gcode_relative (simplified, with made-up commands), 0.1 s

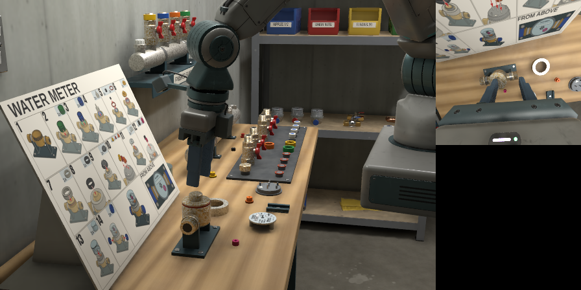R 418 423 108, 13 1 -99, 8 -100 0, 45. Camera 55 1193 401, 38 -89 -27, -92 -39 -1

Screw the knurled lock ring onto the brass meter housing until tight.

G91 G1 X3.6 Y-16.8 Z0.8 A-0.3 B0.8 C7.2 S68.0
